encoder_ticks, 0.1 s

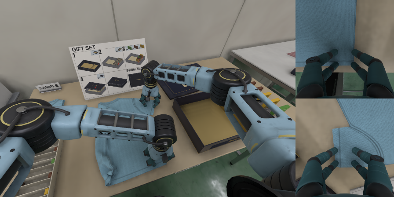R joints 84 28 -98 65 -90 77 155, 577 -180 19, -1 0 -100, 46 89 0, 32, tips 19 -24 131, 19 25 131, -19 24 131, -19 -24 131. L joints 87 -8 -105 97 -95 76 16, 286 -119 20, 0 0 -100, -1 -100 0, 31, tips 18 23 131, 19 -23 131, -19 -23 131, -19 24 131. Torso joints 652. Base. Head -17 46. Camera 131 -25 553, 66 -21 -72, -30 -95 0
2999,2364,929,2788,1022,2929,3809,32,19,-24,131,19,25,131,-19,24,131,-19,-24,131,3039,1960,850,3156,965,2908,2228,31,18,23,131,19,-23,131,-19,-23,131,-19,24,131,652,0,0,2048,1851,2573

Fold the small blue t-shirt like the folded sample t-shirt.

2998,2363,929,2788,1021,2927,3811,32,19,-24,132,19,25,131,-19,24,131,-19,-24,131,3037,1959,847,3154,963,2906,2228,31,18,23,131,19,-23,131,-19,-24,131,-19,24,131,652,0,0,2048,1851,2573
